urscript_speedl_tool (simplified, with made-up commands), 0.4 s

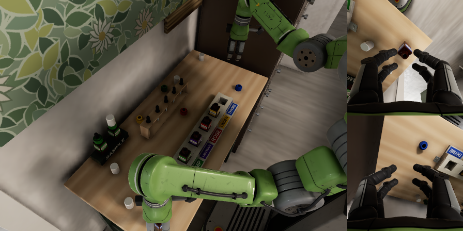R 271 623 845, 0 100 0, -15 0 -99, 35, tips 18 -25 147, 18 25 147, -18 25 146, -18 -25 147. L -28 663 185, 0 100 0, 5 0 -100, 34, tips 18 25 146, 18 -25 146, -18 -25 146, -18 25 146. Base. Camera 763, 1 78 62, 100 -2 0

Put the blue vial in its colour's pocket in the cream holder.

right: speedl(in_tool([0.000, 0.000, 0.000, 0.00, 0.00, 0.00]), a=5)
right: rq_move(186)
right: set_thumb([0.000, 0.000, 0.000])
right: set_index([0.000, 0.000, 0.000])
right: set_middle([0.000, 0.000, 0.000])
right: set_ring([0.000, 0.000, 0.000])
left: speedl(in_tool([-0.003, -0.003, 0.069, 0.00, 0.00, -0.06]), a=5)
left: rq_move(185)
left: set_thumb([0.000, 0.000, 0.000])
left: set_index([0.000, 0.000, 0.000])
left: set_middle([0.000, 0.000, 0.000])
left: set_ring([0.000, 0.000, 0.000])
set_base([0.000, 0.000, 0.000])
